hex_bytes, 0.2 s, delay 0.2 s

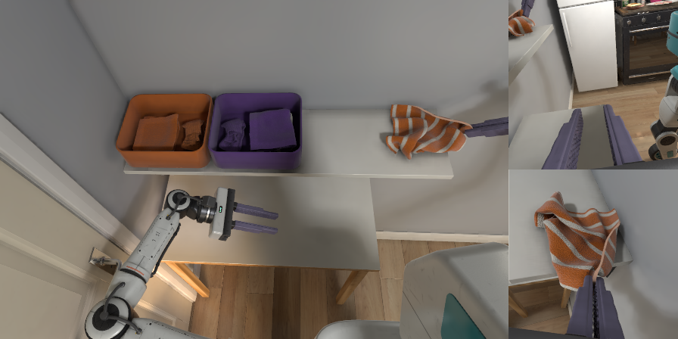R 514 777 556, -57 72 39, 44 -13 89, 3. L -25 875 352, 91 41 -6, -7 0 -100, 31. Base. Camera 1923, -7 86 51, 100 8 0

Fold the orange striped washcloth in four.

9367D77268147FA6D7F63800800800800800800C1D800800800
